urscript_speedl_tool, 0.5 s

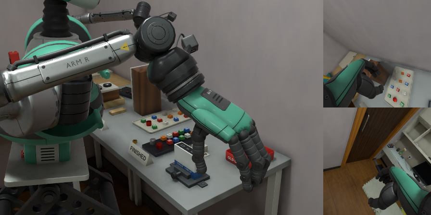R 88 302 470, 1 100 -1, 92 -2 -40, 60, tips 15 9 124, 21 84 125, 4 84 125, -12 85 122, -27 87 109. L -34 373 1381, 10 99 1, -4 1 -100, 30, tips 15 -25 124, 24 -69 125, 6 -69 125, -10 -40 66, -22 -39 59. Base. Camera 645, -1 39 92, 100 3 0

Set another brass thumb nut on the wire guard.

speedl(in_tool([0.000, 0.000, 0.000, 0.00, 0.00, 0.00]), a=5) # right
rq_move(94) # right
set_thumb([0.000, 0.000, 0.000]) # right
set_index([0.000, 0.000, 0.000]) # right
set_middle([0.000, 0.000, 0.000]) # right
set_ring([0.000, 0.000, 0.000]) # right
set_little([0.000, 0.000, 0.000]) # right
speedl(in_tool([0.181, 0.103, 0.019, 0.00, 0.00, 0.00]), a=5) # left
rq_move(177) # left
set_thumb([0.000, 0.000, 0.000]) # left
set_index([0.000, 0.000, 0.000]) # left
set_middle([0.000, 0.000, 0.000]) # left
set_ring([0.000, 0.000, 0.000]) # left
set_little([0.000, 0.000, 0.000]) # left
set_base([0.000, 0.000, 0.000])
